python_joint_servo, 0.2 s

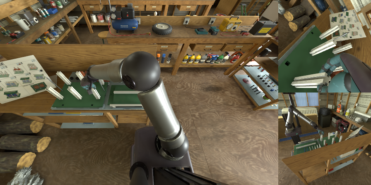R joints -49 34 2 86 29 23 -65, 421 503 174, 26 1 -97, 4 100 2, 20, tips 15 29 124, 24 64 125, 6 64 125, -10 43 56, -21 39 55. Torso joints 710. Base. Head 0 56. Camera 12 156 724, 56 0 -83, 0 -100 0
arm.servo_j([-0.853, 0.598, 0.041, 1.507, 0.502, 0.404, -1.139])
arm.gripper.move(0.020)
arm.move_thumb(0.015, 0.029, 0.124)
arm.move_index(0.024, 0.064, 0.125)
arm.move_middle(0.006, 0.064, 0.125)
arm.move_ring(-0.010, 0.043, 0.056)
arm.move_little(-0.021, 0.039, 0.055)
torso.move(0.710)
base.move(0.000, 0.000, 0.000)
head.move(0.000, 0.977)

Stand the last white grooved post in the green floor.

arm.servo_j([-0.869, 0.606, 0.032, 1.509, 0.492, 0.390, -1.126])
arm.gripper.move(0.005)
arm.move_thumb(0.015, 0.047, 0.119)
arm.move_index(0.023, 0.056, 0.123)
arm.move_middle(0.006, 0.054, 0.121)
arm.move_ring(-0.010, 0.042, 0.056)
arm.move_little(-0.020, 0.039, 0.056)
